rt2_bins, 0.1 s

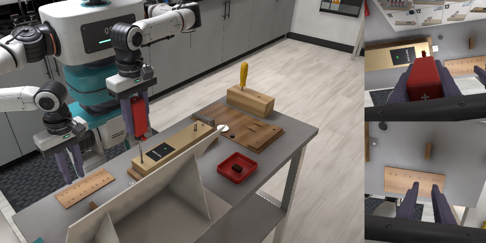R 386 -307 83, 0 0 -100, 7 -100 0, 28. L 447 -117 196, 1 0 -100, 8 -100 0, 42. Base. Camera 1088 -489 696, -64 53 -55, 65 76 -2

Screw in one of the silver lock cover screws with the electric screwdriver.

0 128 128 128 128 128 128 199 128 128 128 128 128 128 192 128 128 128
